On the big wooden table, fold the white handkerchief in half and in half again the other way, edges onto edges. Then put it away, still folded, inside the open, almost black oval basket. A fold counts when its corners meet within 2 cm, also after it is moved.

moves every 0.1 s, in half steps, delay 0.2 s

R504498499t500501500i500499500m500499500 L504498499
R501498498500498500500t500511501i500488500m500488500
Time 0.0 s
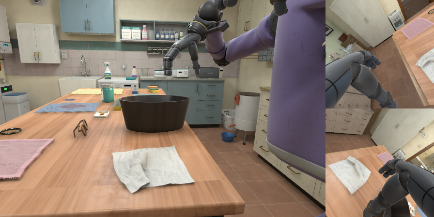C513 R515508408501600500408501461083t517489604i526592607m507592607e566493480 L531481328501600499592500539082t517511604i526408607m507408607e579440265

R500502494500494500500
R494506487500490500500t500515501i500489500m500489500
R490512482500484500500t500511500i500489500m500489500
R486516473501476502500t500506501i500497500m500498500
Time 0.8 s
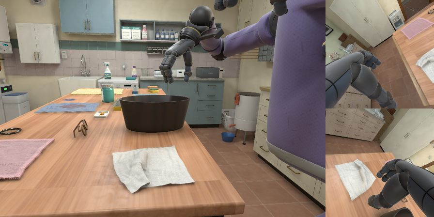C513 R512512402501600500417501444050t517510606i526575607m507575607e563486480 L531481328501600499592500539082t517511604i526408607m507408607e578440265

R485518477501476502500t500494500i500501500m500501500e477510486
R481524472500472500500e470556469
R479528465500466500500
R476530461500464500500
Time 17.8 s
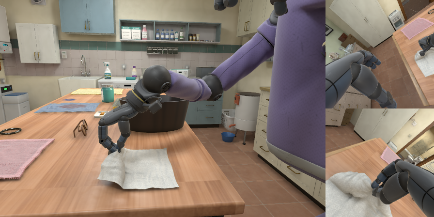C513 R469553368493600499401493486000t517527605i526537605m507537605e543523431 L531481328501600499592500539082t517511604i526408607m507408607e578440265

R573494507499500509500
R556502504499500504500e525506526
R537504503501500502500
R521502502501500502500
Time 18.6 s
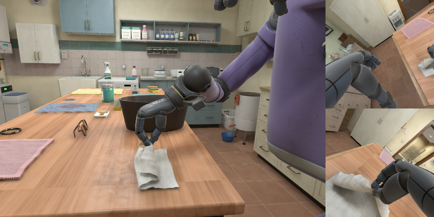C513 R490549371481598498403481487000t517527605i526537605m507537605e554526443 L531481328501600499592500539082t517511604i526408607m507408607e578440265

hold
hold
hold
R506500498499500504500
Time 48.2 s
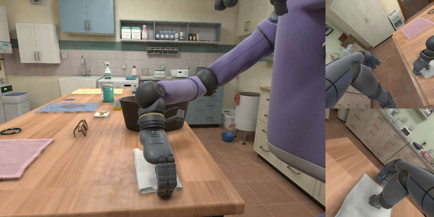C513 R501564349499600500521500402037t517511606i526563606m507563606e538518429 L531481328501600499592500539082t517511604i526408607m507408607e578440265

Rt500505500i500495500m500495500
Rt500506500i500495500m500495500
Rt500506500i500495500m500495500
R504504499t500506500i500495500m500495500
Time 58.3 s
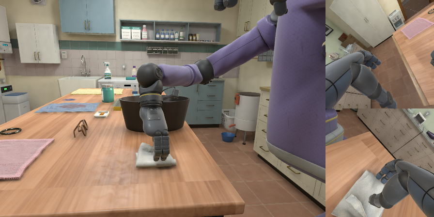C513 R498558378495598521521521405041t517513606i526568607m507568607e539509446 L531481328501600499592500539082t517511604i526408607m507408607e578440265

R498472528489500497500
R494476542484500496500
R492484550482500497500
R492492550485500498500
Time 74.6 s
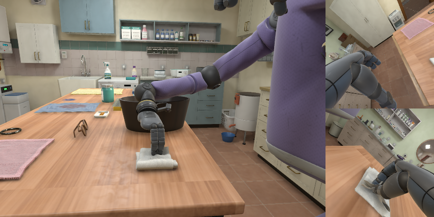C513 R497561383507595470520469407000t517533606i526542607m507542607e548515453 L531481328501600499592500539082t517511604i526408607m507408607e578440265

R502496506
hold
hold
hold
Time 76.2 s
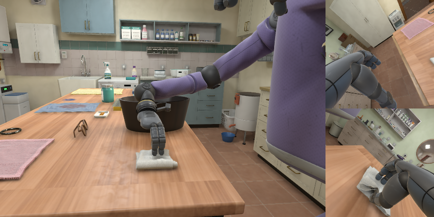C513 R497562385507595470520469407036t517514605i526566607m507566607e549514454 L531481328501600499592500539082t517511604i526408607m507408607e578440265

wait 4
R502496499501500502500
R502496501503500503500
R502496508509500503500
R500496515518500505500
R496496520525500507500
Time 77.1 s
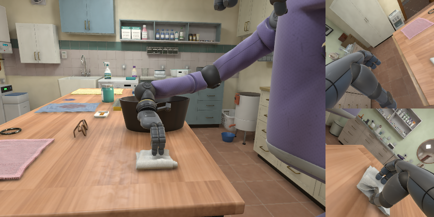C513 R497562385506596472521471406037t517514606i526566607m507566607e549514454 L531481328501600499592500539082t517511604i526408607m507408607e578440265

R495498525529500506500
R496500528529500506500
R497500532523500506500
R497496532515500502500
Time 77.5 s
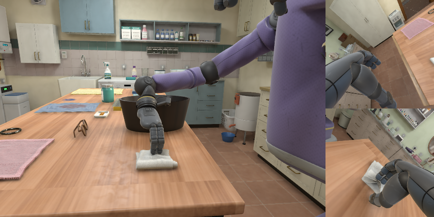C513 R495562391501600490522490403037t517514606i526566607m507566607e547511456 L531481328501600499592500539082t517511604i526408607m507408607e578440265

R496474522
R495454506e492476509
R492444480501500502500
R484446455
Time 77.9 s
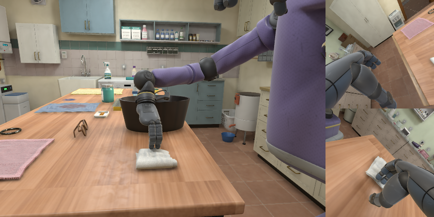C513 R494559397500600499522500402037t517514606i526566607m507566607e546507458 L531481328501600499592500539082t517511604i526408607m507408607e578440265

R480456435
R479466431
R483474438
R487480452
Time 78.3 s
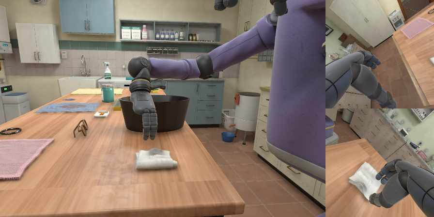C513 R490549387499600500522500402037t517514606i526566607m507566607e541505454 L531481328501600499592500539082t517511604i526408607m507408607e579440265

R494486468
R499490482
R501494489
hold
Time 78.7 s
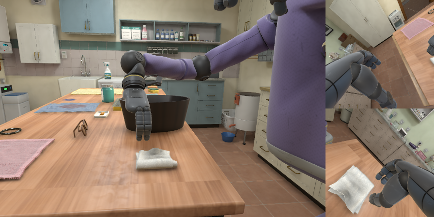C513 R487546378499600500522501402037t517514606i526566607m507566607e536506446 L531481328501600499592500539082t517511604i526408607m507408607e578440265

R502496499
hold
Rt500498500i500502500m500502500
R509498501499498498500
R515502502499496498500t500498500
R525508505500490500500
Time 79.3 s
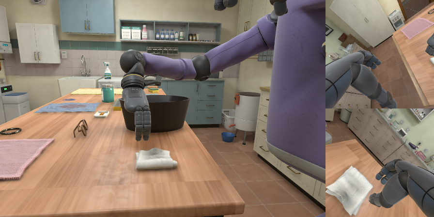C513 R487546377499600500522500402037t517514606i526567607m507567607e536506445 L531481328501600499592500539082t517511604i526408607m507408607e578440265

R531516507500488500500
R534530508500488500500
R533542507500490500500
R524544503
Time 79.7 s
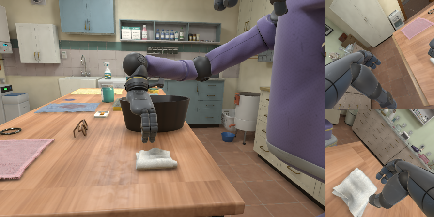C513 R490547378500600500527500404040t517512606i526568607m507568607e537507447 L531481328501600499592500539082t517511604i526408607m507408607e578440265

R513538502500498500500
R506528500
R504516499
hold
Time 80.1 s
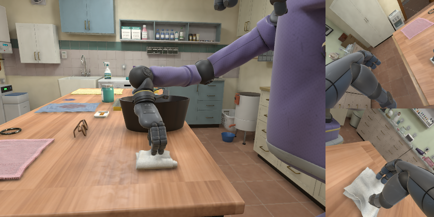C513 R495557379500600499532499405040t517512606i526568607m507568607e540510448 L531481328501600499592500539082t517511604i526408607m507408607e578440265

hold
hold
R504502501
R504510501
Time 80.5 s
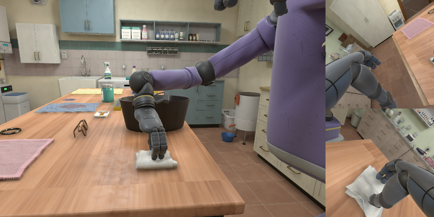C513 R496560379500600499532499405040t517512606i526568607m507568607e541511448 L531481328501600499592500539082t517511604i526408607m507408607e578440265

R504514499
R504516499
R502514499
R502508499
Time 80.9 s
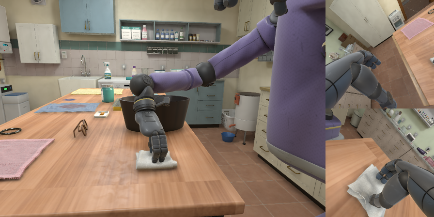C513 R496563379500600499532499405040t517512606i526568607m507568607e541512447 L531481328501600499592500539082t517511604i526408607m507408607e578440265

R504504499
R504504499
hold
R502502501502500499500i500501500
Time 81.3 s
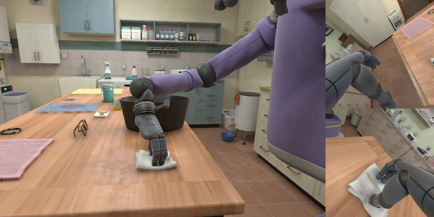C513 R496564379500600499532499405041t517512606i526568607m507568607e541512447 L531481328501600499592500539082t517511604i526408607m507408607e578440265

Rm500501500
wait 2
R504502499
Rt500505500i500495500m500495500
hold
Ri500495500m500495500
Rt500505500i500495500m500495500
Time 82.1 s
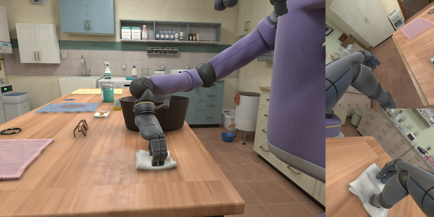C513 R496564379500600500532500405040t517513606i526568606m507568606e541512446 L531481328501600499592500539082t517511604i526408607m507408607e578440265

Ri500495500m500495500
Rt500505500i500495500m500495500
Rt500505500i500495500m500495500
Rt500505500i500495500m500495500
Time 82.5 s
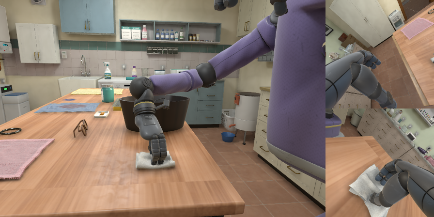C513 R496564379500600500532500405031t517516606i526562606m507562606e541512446 L531481328501600499592500539082t517511604i526408607m507408607e578440265

Rt500506499i500495500m500495500
Rt500506499i500495500m500495500
Rt500506500i500495500m500495500
Ri500495500m500495500
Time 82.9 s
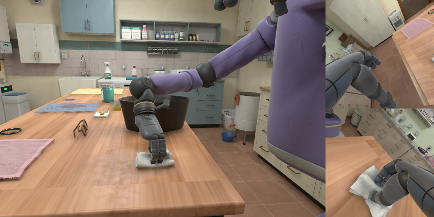C513 R496564379500600500532500405022t517519606i526556606m507556606e541512446 L531481328501600499592500539082t517511604i526408607m507408607e578440265

Rt500504500i500495500m500495500
Rt500506500i500495500m500495500
Rt500507499i500495500m500495500
Rt500507499i500495500m500495500
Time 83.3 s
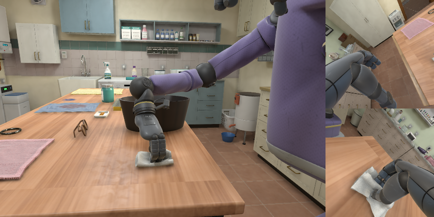C513 R496564379500600500532500405010t517524606i526549606m507549606e541512446 L531481328501600499592500539082t517511604i526408607m507408607e578440265

Rt500507499i500495500m500495500
Rt500503500i500495500m500495500
R504502501t501508498i500495498m500497499
Rt502521493i500488493m500493496
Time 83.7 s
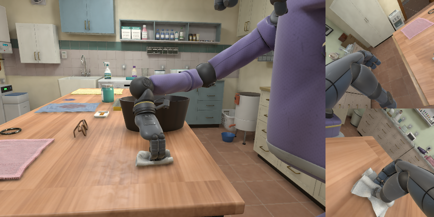C513 R496564379500600500532500405002t516527606i526544607m507544607e541512446 L531481328501600499592500539082t517511604i526408607m507408607e578440265

Rt504531486i500481488m500489494
Rt504533485i500480487m500488494
hold
hold
hold
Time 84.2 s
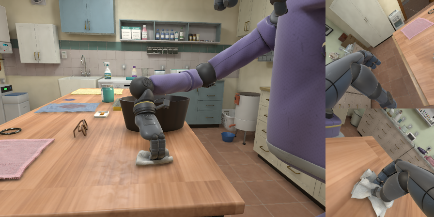C513 R496564379500600500532500405000t517528606i526543607m507543607e541512447 L531481328501600499592500539082t517511604i526408607m507408607e578440265

R502492501
R503482503
R502462506
R503442510
R502428520500504500500i500480487
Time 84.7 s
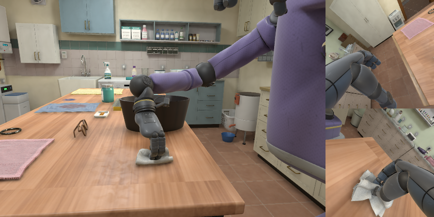C513 R496563380500600500532500405000t517529606i526543607m507543607e541512447 L531481328501600499592500539082t517511604i526408607m507408607e578440265

R501422529500512500500
R501424537498524501500
R500432542500532500500
R501436544500536500500
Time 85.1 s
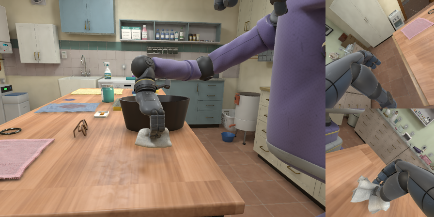C513 R495547385500600500526500403000t517529606i526543607m507543607e541506453 L531481328501600499592500539082t517511604i526408607m507408607e578440265

R499436544500538500500
R499438546500538500500
R501442550500536500500
R500448554498536501500
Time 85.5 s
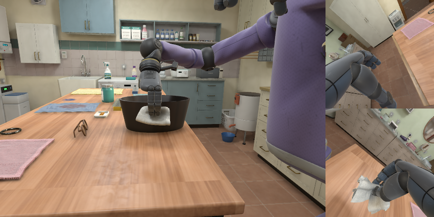C513 R495535394500600500503500400000t517529606i526543607m507543607e546497465 L531481328501600499592500539082t517511604i526408607m507408607e578440265

R500454561498536501500
R499460565500536500500
R498464568500536500500
R498472568500536500500
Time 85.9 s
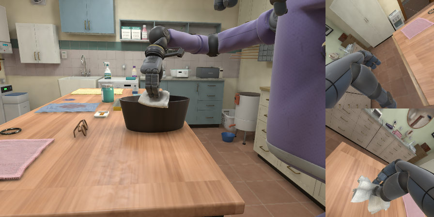C513 R494524408500600500472500404000t517529606i526543607m507543607e554483476 L531481328501600499592500539082t517511604i526408607m507408607e578440265

R498480570501536502500e536390510
R499486573501536502500e537414503
R499490578500536500500e534434500
R499494578500536500500
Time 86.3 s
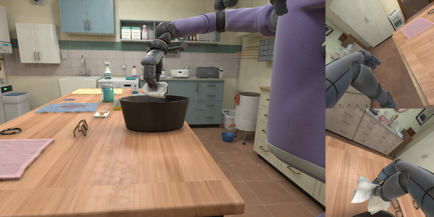C513 R493519423500600500447500415000t517529606i526543607m507543607e562457481 L531481328501600499592500539082t517511604i526408607m507408607e579440265

R498496576501538502500
R499496573502536501500
R500496569502534499500
R499496559500530500500
